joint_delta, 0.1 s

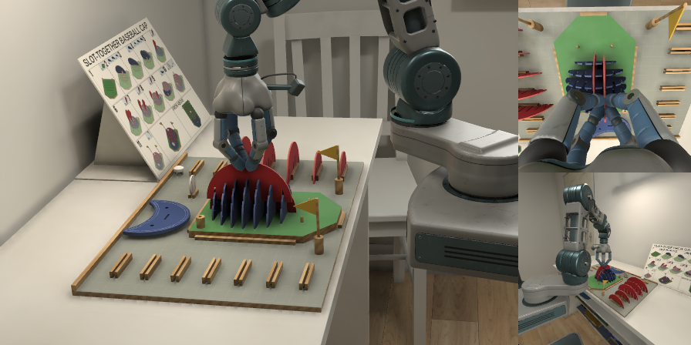R joints 31 -66 6 115 -2 59 -19, 467 108 891, -1 1 -100, 56 83 0, 6, tips 0 -12 157, 12 0 157, 0 13 156, -12 0 157. Torso joints 503. Base. Camera -162 1407 1426, 39 -84 -36, -91 -41 -5

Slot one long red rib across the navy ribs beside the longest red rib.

R501499510511501478499494t500506497i489499494m501490494r511499494 B500500500
